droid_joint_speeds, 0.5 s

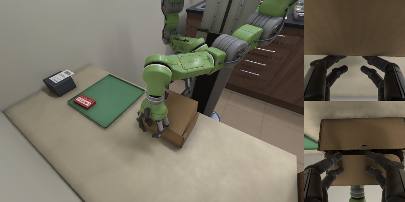R joints -53 -38 30 114 110 82 121, 425 -31 119, 85 -1 -52, 1 100 0, 50, tips 18 -33 147, 18 33 147, -18 34 147, -18 -33 147. L joints -25 19 43 37 33 -113 -29, 598 -23 71, 15 1 -99, 1 100 1, 30, tips 18 23 146, 18 -23 147, -18 -22 146, -18 23 146. Torso joints 679. Base. Camera 847 158 542, -57 -41 -71, -57 82 -2

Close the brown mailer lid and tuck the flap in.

[0.00, 0.00, 0.00, 0.00, 0.00, 0.00, 0.00, 0.60, 0.000, 0.000, 0.000, 0.000, 0.000, 0.000, 0.000, 0.000, 0.000, 0.000, 0.000, 0.000, -0.02, -0.11, 0.21, 0.07, 0.14, -0.26, 0.13, 0.77, 0.000, 0.000, 0.000, 0.000, 0.000, 0.000, 0.000, 0.000, 0.000, 0.000, 0.000, 0.000, -0.001, 0.000, 0.000, 0.000]
